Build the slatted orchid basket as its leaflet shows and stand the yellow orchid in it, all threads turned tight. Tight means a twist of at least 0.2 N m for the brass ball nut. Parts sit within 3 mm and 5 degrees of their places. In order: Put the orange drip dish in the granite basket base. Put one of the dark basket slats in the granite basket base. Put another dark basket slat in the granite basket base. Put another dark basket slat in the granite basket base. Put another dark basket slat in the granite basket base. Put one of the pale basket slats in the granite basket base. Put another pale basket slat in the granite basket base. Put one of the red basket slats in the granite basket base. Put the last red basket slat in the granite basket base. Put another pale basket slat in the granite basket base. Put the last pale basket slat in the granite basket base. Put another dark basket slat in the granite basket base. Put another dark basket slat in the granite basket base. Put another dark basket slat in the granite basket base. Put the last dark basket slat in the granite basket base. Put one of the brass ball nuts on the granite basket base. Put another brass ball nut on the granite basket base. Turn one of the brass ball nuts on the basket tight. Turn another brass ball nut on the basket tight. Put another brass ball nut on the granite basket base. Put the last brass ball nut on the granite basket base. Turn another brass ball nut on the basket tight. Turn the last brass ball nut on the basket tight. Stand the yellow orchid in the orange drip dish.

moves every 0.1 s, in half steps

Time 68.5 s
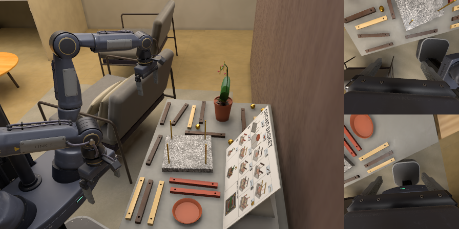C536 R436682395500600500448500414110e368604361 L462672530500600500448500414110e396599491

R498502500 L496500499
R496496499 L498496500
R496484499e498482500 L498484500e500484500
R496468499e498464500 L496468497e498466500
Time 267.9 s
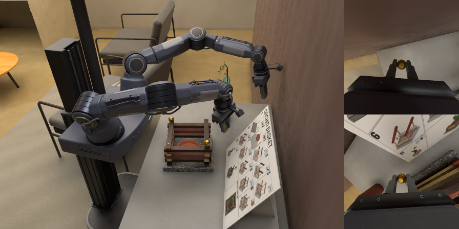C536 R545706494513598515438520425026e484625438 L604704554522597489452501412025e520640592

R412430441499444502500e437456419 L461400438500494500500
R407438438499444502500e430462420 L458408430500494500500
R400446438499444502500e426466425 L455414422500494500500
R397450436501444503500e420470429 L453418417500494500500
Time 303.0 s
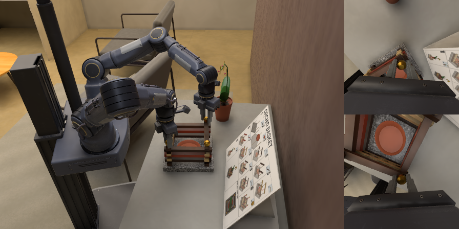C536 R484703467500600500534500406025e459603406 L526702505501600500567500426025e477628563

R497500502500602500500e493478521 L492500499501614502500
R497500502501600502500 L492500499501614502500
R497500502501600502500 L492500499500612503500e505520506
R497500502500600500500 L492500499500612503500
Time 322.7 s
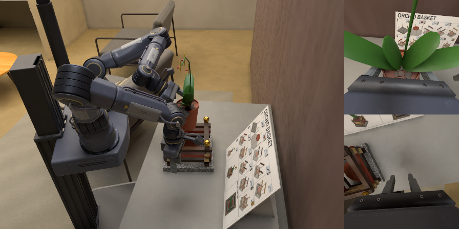C536 R492694426500600500472500404036e432591403 L508671488579559484480500402095e476630574

hold
hold
hold
L498498504
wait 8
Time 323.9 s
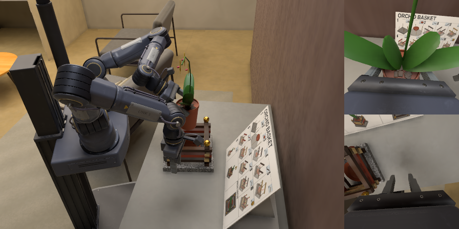C536 R492694426500600500472500404036e432591403 L508671488579559484480500402095e475630574

L497512500
L496526495
L495548491
L496570488e515538483
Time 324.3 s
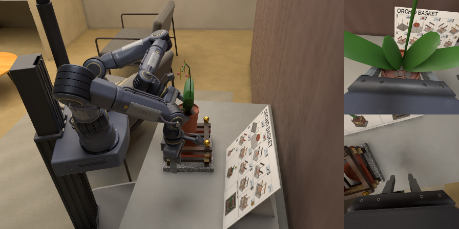C536 R492694426500600500472500404036e432591403 L508679486579559484480500402095e477633572

L497584490e516548485
L496590495e513550484
L496588498e511552489
L496578501500502500500
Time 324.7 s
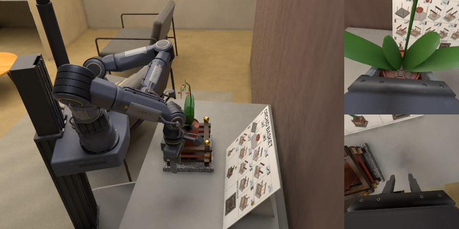C536 R492694426500600500472500404036e432591403 L508695485579559484480500402095e480644568

L497558502
L497536502
L497516502
hold
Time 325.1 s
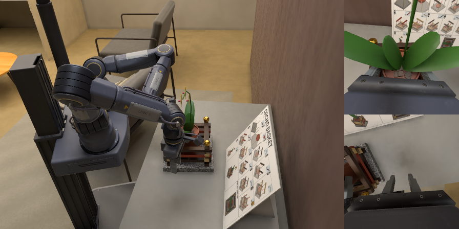C536 R492694426500600500472500404036e432591403 L508704485579559483479500402095e480650568

L498500501
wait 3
L497500502499498498500
L495502504499496498500
L495506504
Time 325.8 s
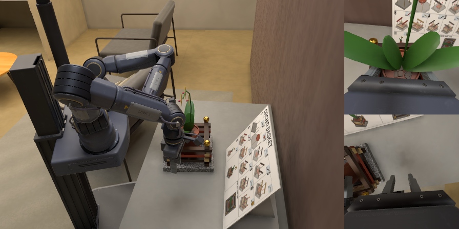C536 R492694426500600500472500404036e432591403 L508704485579559484481500402095e481650567

L497506502499500498515
hold
hold
hold
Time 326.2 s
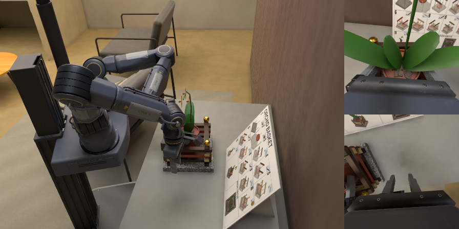C536 R492694426500600500472500404036e433591403 L508705485580558484481500402110e481650567

L496500501
L487494503
L474484505
L453468511
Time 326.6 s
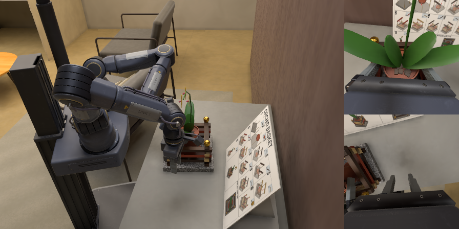C536 R492694426500600500472500404036e433591403 L505703486580558484481500402110e481649567

L433452515
L426442515e496468488
L434442513e493452485
L452452510e489440483
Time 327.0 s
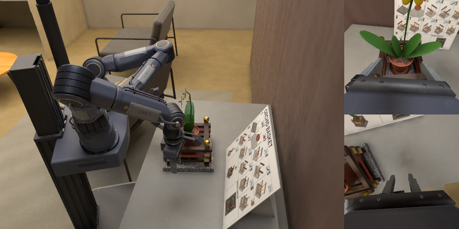C536 R492694426500600500472500404036e432591403 L491692488580558484480499402110e480642566

L471470508e490450490
L485486504
hold
hold
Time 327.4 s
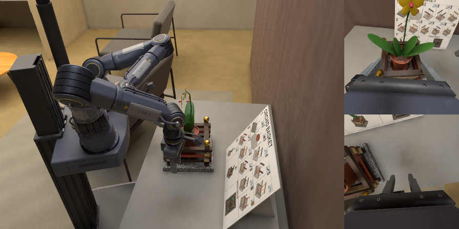C536 R492694426500600500472500404036e432592403 L488687489580558484480500402110e479636564

hold
L497498512500498500500
L497492525500496500500
L496482547500490500500e483456531
